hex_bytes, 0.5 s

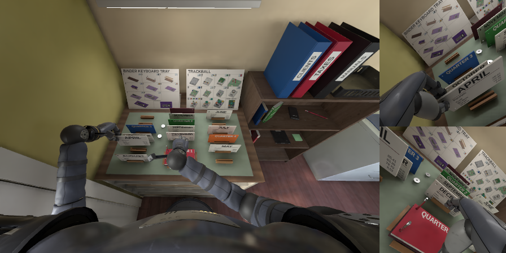R -59 627 281, 2 100 5, -1 -5 100, 96, tips 15 -19 119, 21 113 120, 4 114 121, -13 114 117, -28 111 97. L -374 568 335, 3 100 0, -1 0 -100, 0, tips 15 -38 124, 22 -53 125, 4 -52 125, -13 -47 122, -28 -49 110. Base. Head 0 54. Camera 716, 0 81 58, 100 0 0

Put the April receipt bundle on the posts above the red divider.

7BE9CB4F94E48018110008008008008008008008008008008008008008008008009A84275276FD8157F2FFF800800800800800800800800800800800800800800800800800800800800
